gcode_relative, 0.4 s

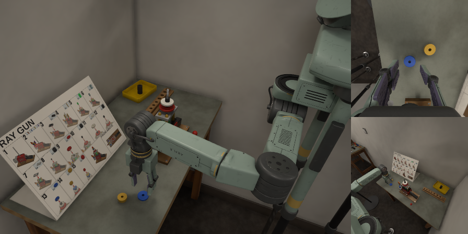R 570 372 836, -1 -1 -100, 100 8 -1, 52. Base. Camera 244 870 1571, 33 -72 -61, -89 -45 6

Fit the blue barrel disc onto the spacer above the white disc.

G91 G1 X0.1 Y0.9 Z-17.3
